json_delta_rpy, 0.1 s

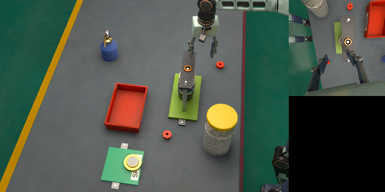R 581 -101 267, 0 0 -100, 94 33 0, 73. Camera 444 967 1416, 21 -56 -80, -95 -30 -4

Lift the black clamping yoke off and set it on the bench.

{"arm": {"position": {"x": 10.5, "y": 11.5, "z": 2.2}, "rotation": {"roll": -0.2, "pitch": -0.4, "yaw": -2.8}}}
